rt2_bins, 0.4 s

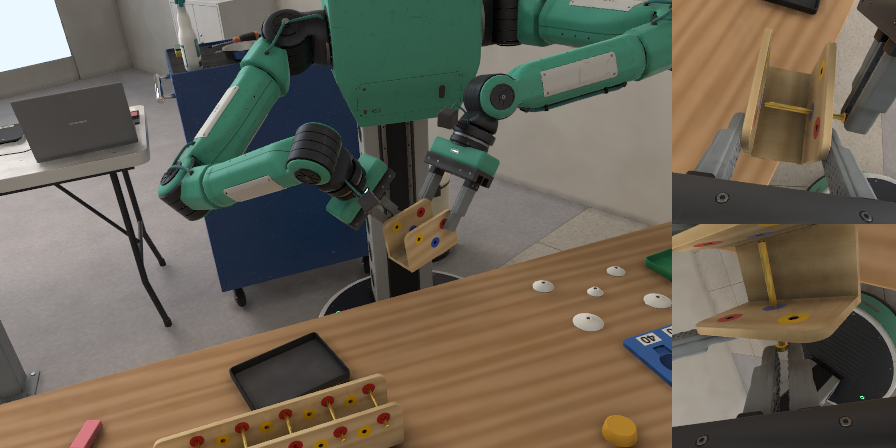R 529 -114 912, -26 59 -76, 36 -67 -65, 8. L 570 -52 930, 28 -52 -81, -88 -48 1, 60. Camera 1406 -256 1392, -88 4 -47, 10 99 -10

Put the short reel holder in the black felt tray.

0 134 131 128 128 128 127 255 128 128 128 128 128 128 140
